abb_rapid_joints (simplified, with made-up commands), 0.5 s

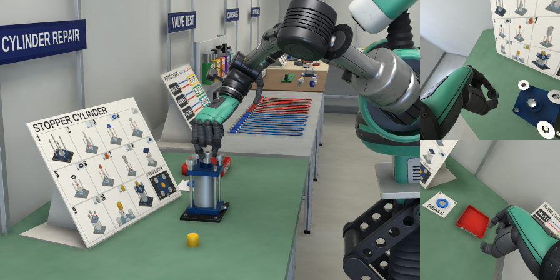R joints 56 78 -29 128 71 -85 43, 446 -288 230, 0 0 -100, 100 -1 0, 23, tips 15 20 124, 15 73 125, 6 44 75, -10 40 66, -22 39 60. L joints 135 37 -125 117 83 -90 125, 468 179 177, 0 0 -100, -60 -80 0, 10, tips 15 -29 124, 16 -64 125, 7 -45 65, -10 -42 58, -22 -41 52. Torso joints 269. Base. Camera 178 1563 525, 20 -96 -22, -98 -20 0
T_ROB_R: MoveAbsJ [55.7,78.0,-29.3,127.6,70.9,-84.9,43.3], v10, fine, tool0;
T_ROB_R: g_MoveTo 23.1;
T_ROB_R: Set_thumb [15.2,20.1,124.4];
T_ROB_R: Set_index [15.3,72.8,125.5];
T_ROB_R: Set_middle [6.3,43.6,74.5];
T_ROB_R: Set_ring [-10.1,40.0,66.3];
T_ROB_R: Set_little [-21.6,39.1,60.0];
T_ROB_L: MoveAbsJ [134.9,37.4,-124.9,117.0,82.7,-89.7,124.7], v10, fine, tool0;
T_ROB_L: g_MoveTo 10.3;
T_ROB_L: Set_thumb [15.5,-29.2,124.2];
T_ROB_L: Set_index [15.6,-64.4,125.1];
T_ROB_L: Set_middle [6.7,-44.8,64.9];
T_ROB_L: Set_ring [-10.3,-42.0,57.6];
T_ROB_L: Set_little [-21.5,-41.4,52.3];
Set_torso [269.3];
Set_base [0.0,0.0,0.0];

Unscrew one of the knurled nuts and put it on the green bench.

T_ROB_R: MoveAbsJ [55.4,78.2,-29.2,127.4,70.9,-84.5,43.2], v10, fine, tool0;
T_ROB_R: g_MoveTo 22.6;
T_ROB_R: Set_thumb [15.4,20.1,124.4];
T_ROB_R: Set_index [15.3,72.2,125.2];
T_ROB_R: Set_middle [6.9,43.6,74.1];
T_ROB_R: Set_ring [-10.2,40.1,65.9];
T_ROB_R: Set_little [-21.4,39.1,60.1];
T_ROB_L: MoveAbsJ [118.4,67.4,-123.1,126.4,52.7,-61.0,75.2], v300, fine, tool0;
T_ROB_L: g_MoveTo 0.0;
T_ROB_L: Set_thumb [16.5,-39.2,121.2];
T_ROB_L: Set_index [16.6,-54.4,122.1];
T_ROB_L: Set_middle [6.7,-44.8,62.9];
T_ROB_L: Set_ring [-10.3,-43.2,55.5];
T_ROB_L: Set_little [-21.5,-41.4,51.2];
Set_base [0.0,-0.1,0.0];
